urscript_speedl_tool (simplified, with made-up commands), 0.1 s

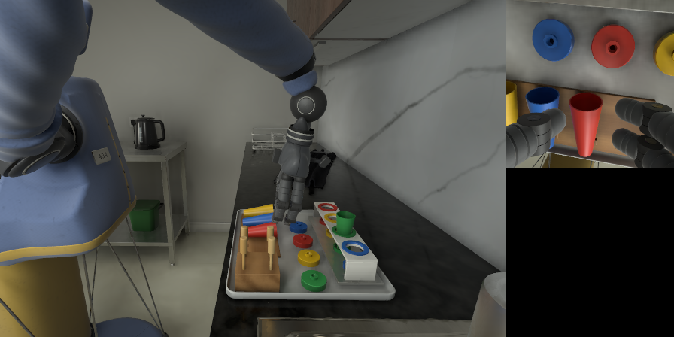R 73 267 604, -17 98 13, 2 14 -99, 43, tips 0 -33 177, 15 32 178, -15 32 178. Base. Camera 1219, 0 26 97, 100 -1 0

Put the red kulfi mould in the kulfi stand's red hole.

speedl(in_tool([0.001, 0.002, 0.008, 0.00, 0.00, 0.00]), a=5)
rq_move(183)
set_thumb([0.000, 0.000, 0.000])
set_index([0.000, 0.000, 0.000])
set_middle([0.000, 0.000, 0.000])
set_base([0.000, 0.000, 0.00])
